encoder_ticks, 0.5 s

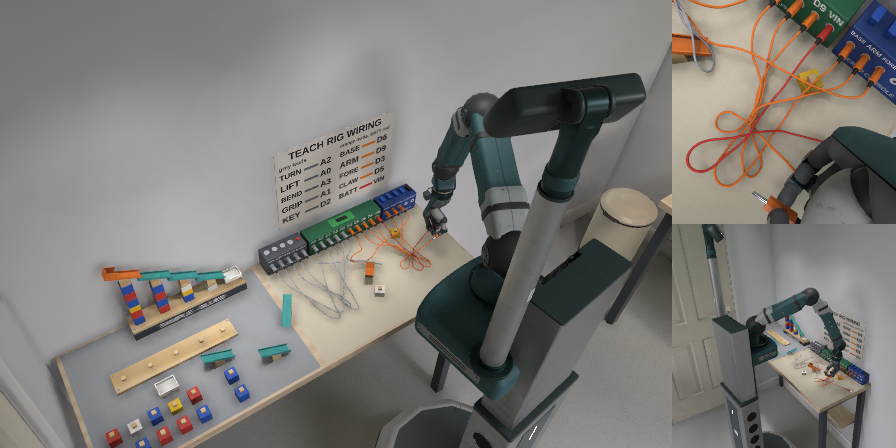R joints 33 58 98 32 -23, 408 -226 110, -68 17 -71, 71 -9 -70, 0, tips 19 35 106, 19 56 108, 7 45 63. Torso joints 796. Base. Camera -348 838 1449, 53 -45 -71, -63 -77 1
2424,2707,3167,2410,1789,0,19,35,106,19,56,108,7,45,63,796,0,0,2048

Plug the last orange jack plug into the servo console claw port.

2438,2679,3202,2298,2112,0,21,50,98,22,42,98,7,45,63,796,0,0,2048
